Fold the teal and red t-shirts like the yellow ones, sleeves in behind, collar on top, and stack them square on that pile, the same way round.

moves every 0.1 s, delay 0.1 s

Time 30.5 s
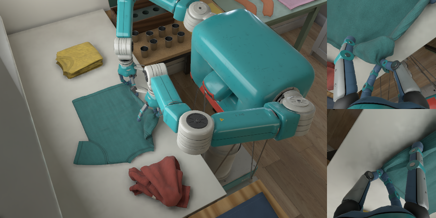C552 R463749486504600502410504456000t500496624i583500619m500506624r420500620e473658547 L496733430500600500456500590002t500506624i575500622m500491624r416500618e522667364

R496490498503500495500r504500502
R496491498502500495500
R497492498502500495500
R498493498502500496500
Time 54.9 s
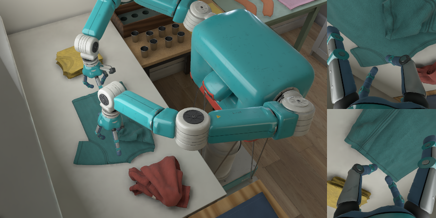C552 R433731465500600500410500455029t500479623i596500608m500521623r404500608e465654527 L452731402484598492588518543029t500521623i597500608m500479623r404500609e521670366

R515487479 L512488478502500497500
R517486476 L513487476502500496500
R517485475 L515487474502500496500
R518485475 L515486473502500497500
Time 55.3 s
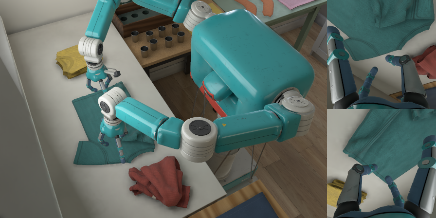C552 R440725455500600500410500456029t500479623i596500608m500521623r404500608e464651521 L458726391489599495589512544029t500521623i597500608m500479623r404500609e525666355

R519484474 L515486472502500496500
R518484474e501490480 L515486473502500496500
R517485475e502489480 L515487474501500496500
R517486476 L514487475501500497500
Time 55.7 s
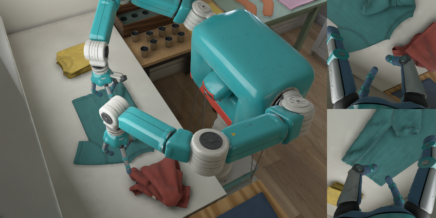C552 R447719443500600500410500455029t500479623i596500608m500521623r404500608e464647512 L464721379495600497590506544029t500521623i597500608m500479623r404500609e530664344

R516487478 L513488478502500497500
R514488480 L511490480502500497500
R512489483 L510491482501500497500
R510491487 L508492486
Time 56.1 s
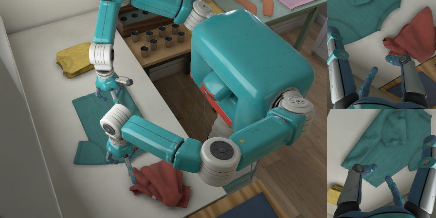C552 R453714434500600501410500456029t500479623i596500608m500521623r404500608e464645505 L468717369499600500590501544029t500521623i597500608m500479623r404500609e534662338

R506494493499500500500 L505494493500500499500
hold
hold
hold
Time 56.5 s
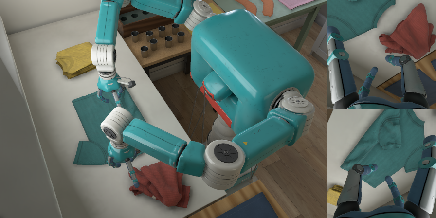C552 R454713432500600500410500456029t500479623i596500608m500521623r404500608e465645504 L470716367500600500590500544029t500521623i597500608m500479623r404500609e535661336

L501499500
B500500495
B500500487
B500500477
L501498502 B500499468
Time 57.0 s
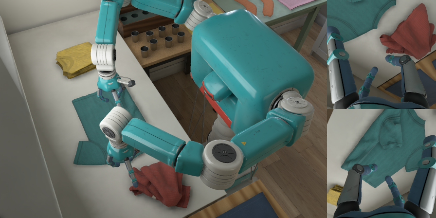C552 R454713435500600500409500458029t500479623i596500608m500521623r404500608e467645507 L468716369500600500591500542029t500521623i597500608m500479623r404500609e532661337

B500498460
R500499501 L499499501 B500497453
B500495446
R500499501 B500493441
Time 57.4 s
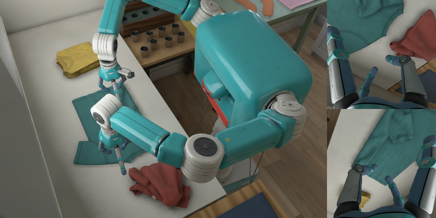C552 R454713450500600500405500470029t500479623i596500608m500521623r404500608e477645521 L459716383500600500595500530029t500521623i597500608m500479623r404500609e517661344

R500499501 B500490436
B500488432
L500499501 B501485428
R500499501500501500500 B501483425
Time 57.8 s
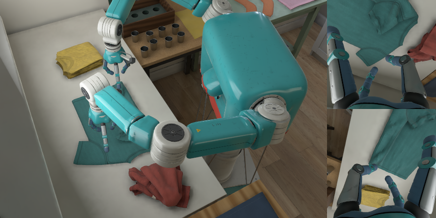C552 R458713473500600500401500490029t500479623i596500608m500521623r404500608e495645539 L449716407500600500600500510029t500521623i597500608m500479623r404500609e496661357

R500499501 B502480425
B503477422
B505474425
B505471434
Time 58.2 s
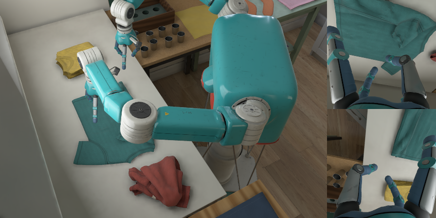C552 R468713501500600500401500517029t500479623i596500608m500521623r404500608e521645555 L442716439500600500599500484029t500521623i597500608m500479623r404500609e475661379

B504468443
B504465449
B503463446
B503460455
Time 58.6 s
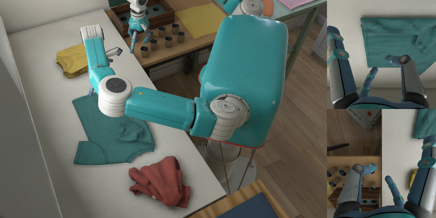C552 R481713522500600500408500539029t500479623i596500608m500521623r404500608e543644563 L442716468500600500592500462029t500521623i597500608m500479623r404500609e461661401

B502458463
R500498499 B502455471
B502453479
B501452487
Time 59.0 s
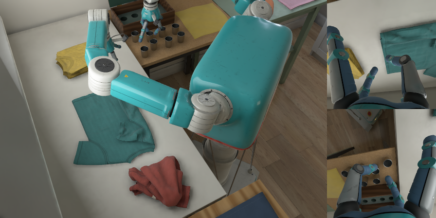C552 R492713535500600500415500552029t500479623i596500608m500521623r404500608e559645565 L445716488500600500585500448029t500521623i597500608m500479623r404500609e454661418

R500499500500499500500 B500450500
R500498497 L500498497 B499449501
B501449499
B511449499
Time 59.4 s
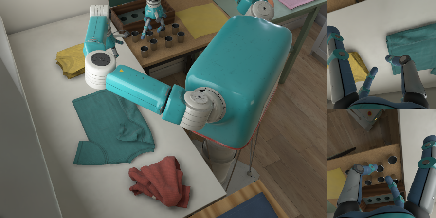C552 R494713537500600500416500554029t500479623i596500608m500521623r404500608e560645566 L445716491500600500584500446029t500521623i597500608m500479623r404500609e453661420

L500499501 B500500500
R497500501
hold
hold
